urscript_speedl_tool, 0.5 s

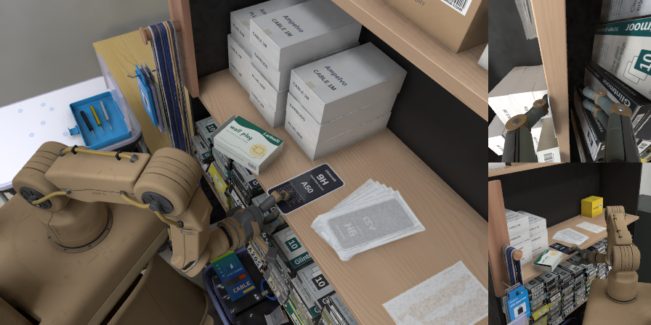R 83 710 467, 78 19 60, -15 98 -12, 40, tips 0 -30 123, 10 25 123, -10 25 123. Camera 1029, 0 78 63, 100 0 0

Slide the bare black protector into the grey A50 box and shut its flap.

speedl(in_tool([-0.005, -0.020, -0.044, -0.05, -0.05, -0.01]), a=5)
rq_move(193)
set_thumb([0.000, 0.006, -0.002])
set_index([0.000, 0.000, 0.000])
set_middle([0.000, 0.000, 0.000])
